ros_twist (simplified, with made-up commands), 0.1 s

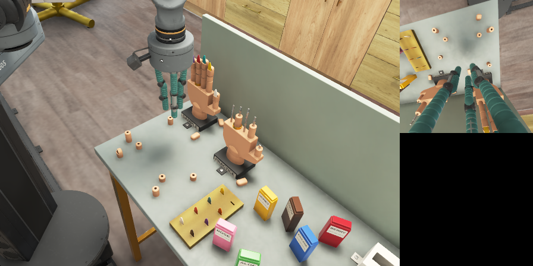R 510 64 167, 1 0 -100, -97 23 -1, 28. Base. Camera 625 -529 682, -5 70 -71, 99 11 4

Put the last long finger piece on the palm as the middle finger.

twist: {linear: {x: -0.220, y: 0.020, z: -0.092}, angular: {x: 0.00, y: 0.00, z: 0.00}}
gripper: {position: 0.027}
cmd_vel: {linear: {x: 0.000, y: 0.000}, angular: {z: 0.00}}
